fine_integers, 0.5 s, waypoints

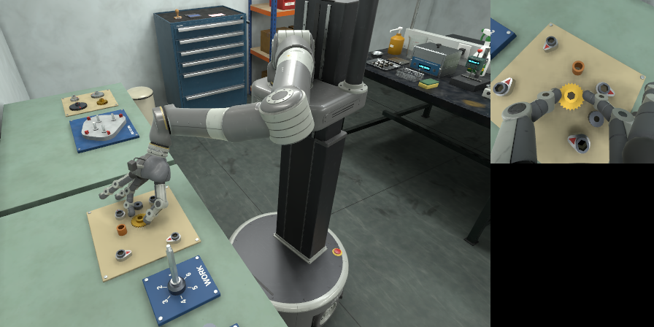R 617 -56 883, 57 20 -80, 33 -94 0, 38, tips 0 -32 176, 30 125 157, 0 30 178, -30 122 159. Base. Camera 848 678 1551, -54 -62 -58, -75 66 -1
61678,-5604,88316,-28417,-4840,-9489,3825,0,-3203,17564,3034,12462,15698,0,2952,17815,-3034,12212,15933,0,0,0

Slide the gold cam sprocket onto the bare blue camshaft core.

61686,-5578,87971,-28426,-4838,-9506,2795,0,-2405,17564,3034,12486,15674,0,2052,17815,-3034,12513,15731,19,0,0
